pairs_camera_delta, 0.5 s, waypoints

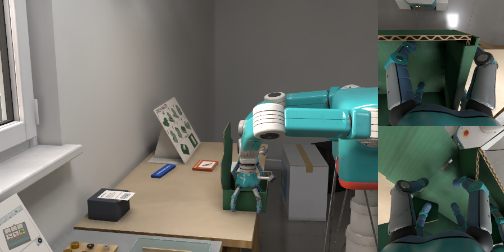R 237 220 1876, 2 98 21, -19 21 -96, 66, tips 0 -40 123, 38 0 122, 0 40 123, -39 0 123. L 211 288 1703, 0 99 17, 55 14 -82, 114, tips 0 64 123, 64 0 123, 0 -64 123, -64 0 123. Base. Camera 1410, -1 -98 -21

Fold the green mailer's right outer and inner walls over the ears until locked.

R: position x=+3 y=+2 z=-7 grip=-1 thumb thumb_x=+0 thumb_y=+0 thumb_z=+0 index index_x=+2 index_y=+0 index_z=+1 middle middle_x=+0 middle_y=+0 middle_z=+0 ring ring_x=+0 ring_y=+0 ring_z=+0 | L: position x=+1 y=+4 z=+0 rotation rx=-0.8 ry=+0.1 rz=-0.3 grip=+1 thumb thumb_x=+0 thumb_y=-1 thumb_z=+0 index index_x=-1 index_y=+0 index_z=+1 middle middle_x=+0 middle_y=-1 middle_z=+0 ring ring_x=+0 ring_y=+0 ring_z=+0 | base forward=+0 left=+0 turn_left=+0.0
